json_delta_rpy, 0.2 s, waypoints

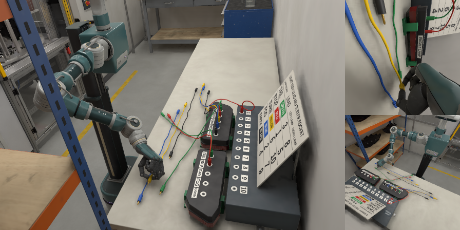R 432 -561 29, 1 -75 -66, 100 0 1, 1, tips 17 36 106, 18 59 108, 7 45 63, -10 43 56, -22 42 51. Base. Camera 776 -1198 788, -28 79 -55, 96 27 -10

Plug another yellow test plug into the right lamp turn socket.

{"arm": {"position": {"x": 16.2, "y": 2.3, "z": 20.8}, "rotation": {"roll": 5.9, "pitch": -2.0, "yaw": -2.6}, "grip": 0.00, "thumb": {"thumb_x": 3.0, "thumb_y": 17.2, "thumb_z": -11.4}, "index": {"index_x": 3.7, "index_y": -16.6, "index_z": -10.6}, "middle": {"middle_x": 0.0, "middle_y": -0.4, "middle_z": 0.3}, "ring": {"ring_x": -0.1, "ring_y": 0.3, "ring_z": -0.2}, "little": {"little_x": 0.5, "little_y": -0.4, "little_z": 0.4}}, "base": {"forward": 0.1, "left": 0.0, "turn_left": 0.0}}
